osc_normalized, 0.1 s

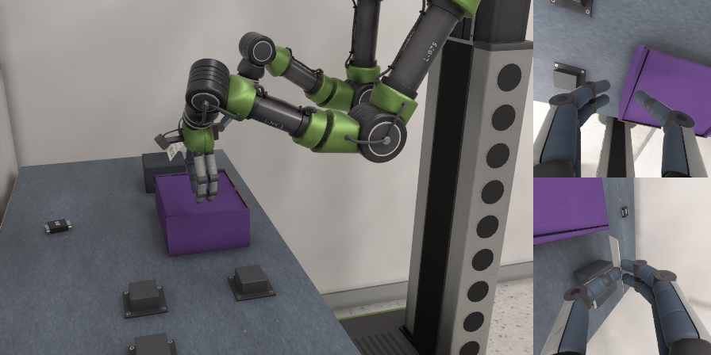R 539 -178 201, 85 -1 -53, 53 0 85, 0, tips 0 -8 144, 12 5 146, -12 5 146. L 592 146 153, 0 0 -100, 17 -98 0, 34, tips 0 26 146, 12 -25 147, -12 -25 147. Base. Camera 758 1224 594, -25 -90 -36, -96 27 0

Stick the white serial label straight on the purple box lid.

[0.028, 0.142, 0.002, -0.003, 0.005, 0.005, 1.00, 0.000, 0.000, 0.000, 0.000, 0.000, 0.000, 0.000, 0.000, 0.000, 0.000, 0.000, 0.000, 0.000, 0.000, 0.000, 0.46, 0.000, 0.000, 0.000, 0.000, 0.000, 0.000, 0.000, 0.000, 0.000, 0.000, 0.000, 0.000]
